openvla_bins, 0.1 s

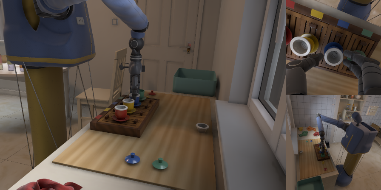R -45 -9 1204, -5 95 31, -1 -31 95, 60, tips 0 -42 177, 15 40 178, -15 41 178. Base. Camera 475, 4 -95 -30

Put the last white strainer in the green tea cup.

128 128 128 128 128 128 114 128 128 128 128 128 128 128 128 128 128 128 128
